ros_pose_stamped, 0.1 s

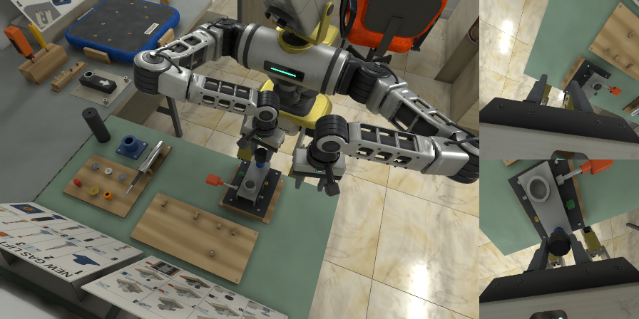R 257 15 908, 0 0 -100, -8 -100 0, 40. L 343 182 991, 0 -1 -100, 33 -94 1, 46. Base. Camera 766 188 1665, -51 -25 -83, -45 89 1
right_pose: {position: {x: 0.2569, y: 0.0145, z: 0.9085}, orientation: {x: -0.999, y: 0.038, z: -0.001, w: 0.002}}
right_gripper: {position: 0.0404}
left_pose: {position: {x: 0.3430, y: 0.1821, z: 0.9913}, orientation: {x: 0.986, y: 0.169, z: -0.003, w: 0.004}}
left_gripper: {position: 0.0458}
base: {forward: 0.0000, left: 0.0000, turn_left: 0.000}

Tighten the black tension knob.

right_pose: {position: {x: 0.2568, y: 0.0147, z: 0.9076}, orientation: {x: -0.965, y: 0.262, z: -0.001, w: 0.002}}
right_gripper: {position: 0.0006}
left_pose: {position: {x: 0.3430, y: 0.1823, z: 0.9913}, orientation: {x: 0.986, y: 0.169, z: -0.003, w: 0.004}}
base: {forward: 0.0000, left: 0.0002, turn_left: 0.001}
